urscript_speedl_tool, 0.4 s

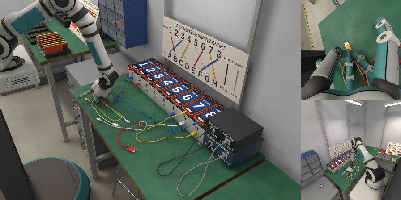R -311 845 1279, -42 77 49, 50 64 -58, 1, tips 0 -6 144, 90 -29 145, 7 5 145, -9 5 145, -94 -31 144. Base. Camera 861, -1 57 82, 100 1 0

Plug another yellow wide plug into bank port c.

speedl(in_tool([0.000, -0.007, -0.008, 0.00, 0.00, 0.00]), a=5)
rq_move(255)
set_thumb([0.000, 0.000, 0.000])
set_index([0.000, 0.000, 0.000])
set_middle([0.000, 0.000, 0.000])
set_ring([0.000, 0.000, 0.000])
set_little([0.000, 0.000, 0.000])
set_base([0.000, 0.000, 0.000])
